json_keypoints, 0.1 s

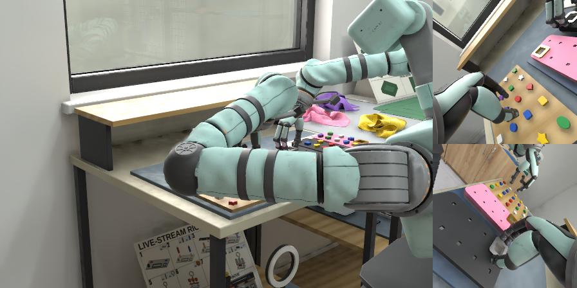R 585 -167 54, 0 1 -100, 13 99 1, 30, tips 13 15 104, 18 58 105, 3 58 105. L 544 70 82, 2 0 -100, -99 14 -2, 16, tips 13 -20 105, 13 -59 105, 5 -37 63. Base. Camera -217 1031 479, 64 -72 -28, -75 -66 0
{"right": {"points": [584.8, -167.9, 174.2, 582.0, -191.3, 53.9, 588.3, -141.7, 54.5], "thumb": [12.5, 15.4, 104.2], "index": [18.0, 58.0, 105.3], "middle": [3.4, 58.0, 105.0]}, "left": {"points": [542.1, 70.6, 201.8, 526.7, 72.5, 81.4, 561.9, 67.7, 82.1], "thumb": [12.9, -19.5, 104.7], "index": [12.7, -58.8, 105.4], "middle": [5.3, -36.6, 62.7]}, "base": [0.0, 0.0, 0.000]}

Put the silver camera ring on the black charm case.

{"right": {"points": [584.6, -168.0, 174.5, 582.8, -184.0, 54.3, 587.2, -149.0, 54.8], "thumb": [13.6, 21.4, 103.2], "index": [17.7, 53.9, 103.9], "middle": [3.5, 55.5, 104.0]}, "left": {"points": [542.5, 70.8, 201.5, 527.1, 72.6, 81.2, 562.1, 67.9, 81.8], "thumb": [12.8, -19.7, 104.7], "index": [13.2, -59.1, 105.0], "middle": [5.2, -37.3, 62.2]}, "base": [0.0, -0.1, 0.000]}
